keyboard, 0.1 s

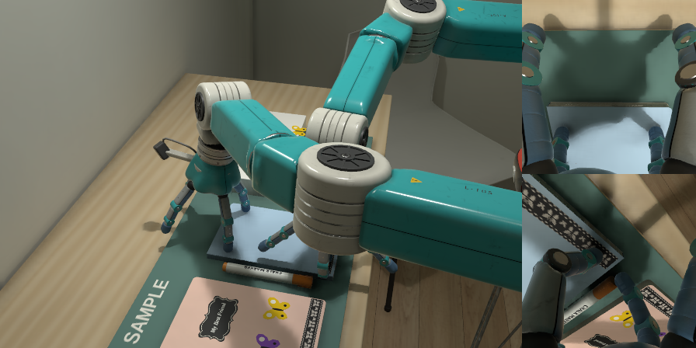R 98 589 619, -1 100 -5, -24 -5 -97, 21, tips 0 -17 124, 96 0 108, 0 17 123, -96 0 108. L -88 587 727, -16 99 4, -50 -12 86, 126, tips 0 73 123, 73 0 123, 0 -73 123, -73 0 123. Camera 625, 0 57 82, 100 0 0

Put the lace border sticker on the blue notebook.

R> d1 r6 w3 i1 q2 j1 L> r2
